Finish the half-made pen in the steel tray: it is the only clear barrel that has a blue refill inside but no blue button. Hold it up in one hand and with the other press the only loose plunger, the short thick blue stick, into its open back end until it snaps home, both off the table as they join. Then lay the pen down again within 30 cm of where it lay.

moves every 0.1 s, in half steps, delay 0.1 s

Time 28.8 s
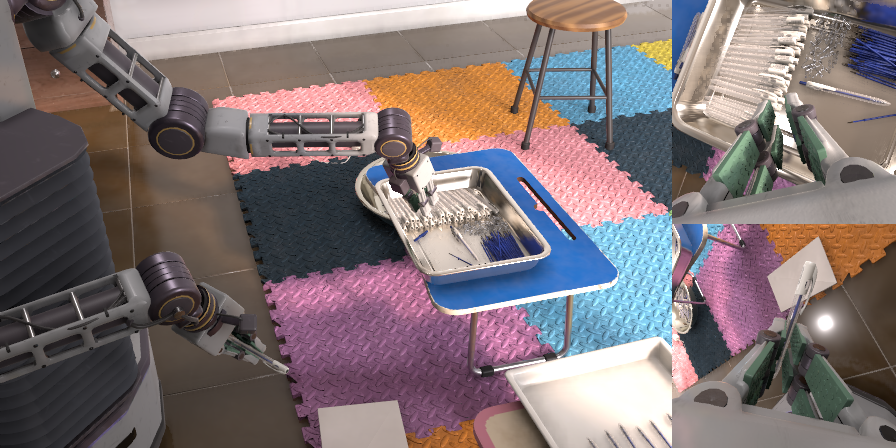C535 R456713476532585542447553434008e346661409 L538730602531587538576501435015e420665579

L502532504
L499512499
hold
hold
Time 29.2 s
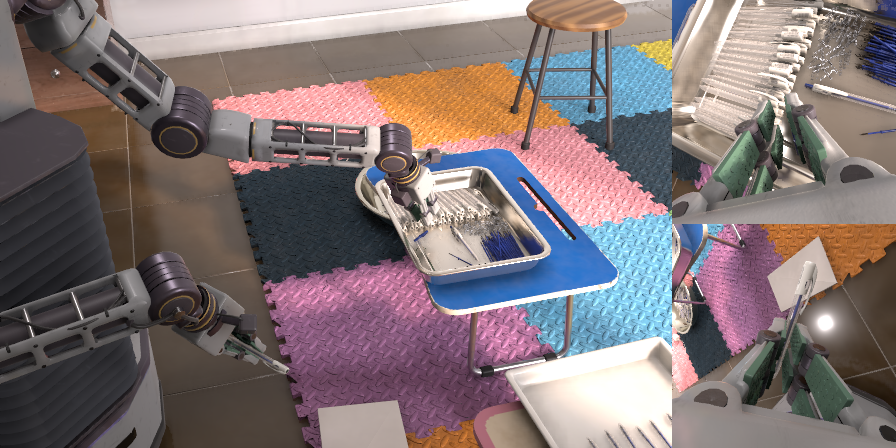C535 R456713476532585542447553434008e346661409 L539734603532587538576500436015e421665578

hold
hold
hold
L499494499
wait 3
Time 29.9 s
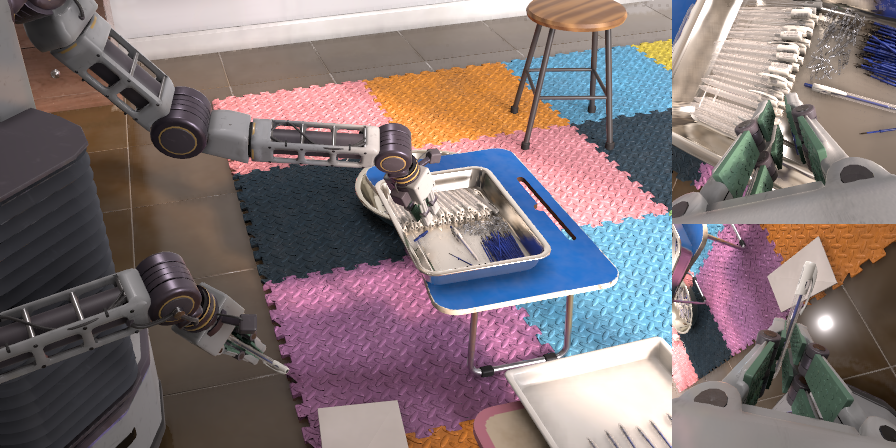C535 R456713476532585542447553434008e346661409 L538734602532587538576500435015e421665578

L499498499
L500502497
L500504497
L499504499
L499504499
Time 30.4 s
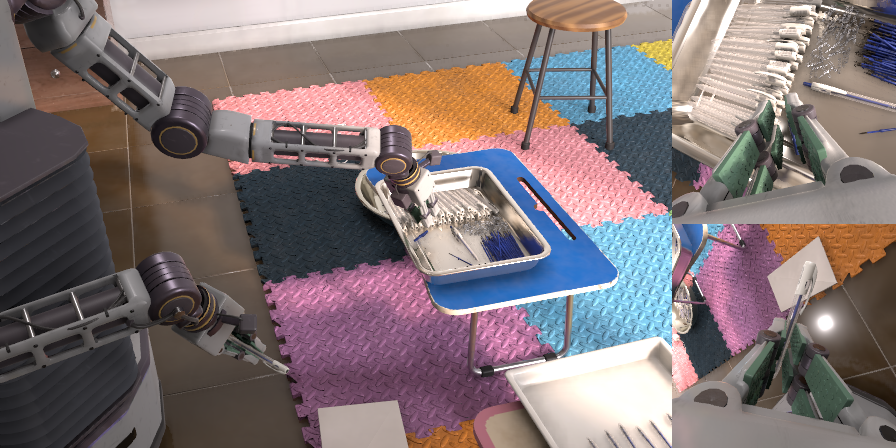C535 R456713476532585542447553434008e346661409 L539736602532587538576500435015e422665578

L499506499
L499506499500502500500
L499506499
L499504499500500500497
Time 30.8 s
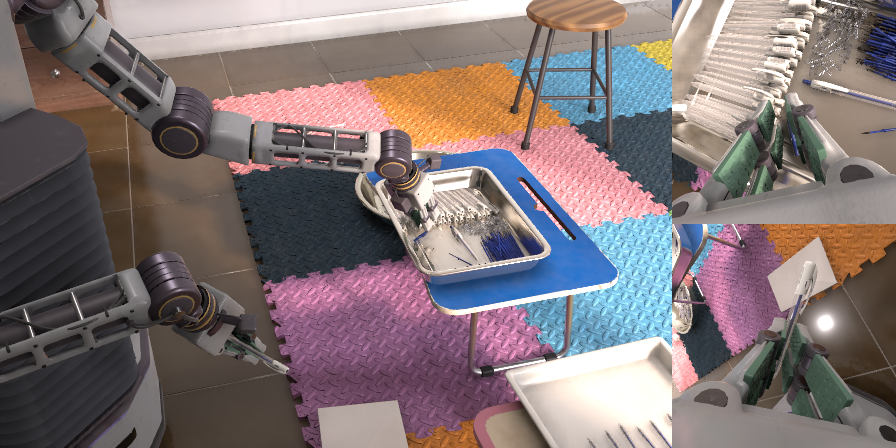C535 R456713476532585542447553434008e346661409 L539738602532587538576500435015e422665577

L499504499
L499506499501502499500
L499506499
L499504499
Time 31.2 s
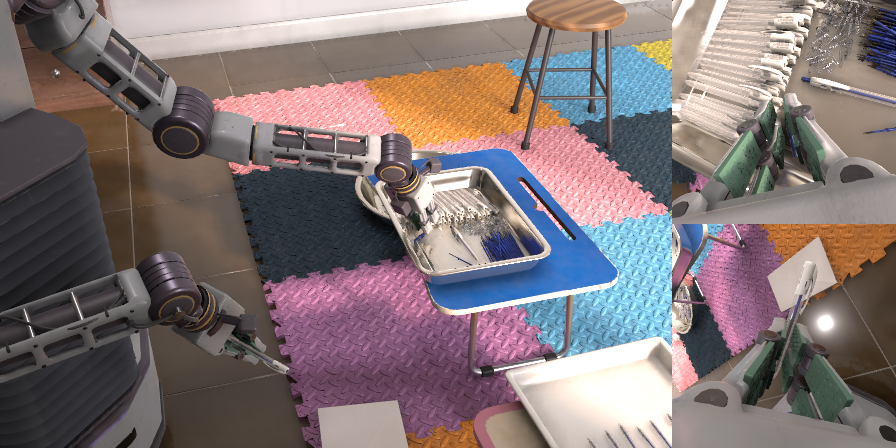C535 R456713476532585542447553434008e346661409 L539740601533587538576500434012e422664577

L499500499
L499500499
L499500499
L499500499
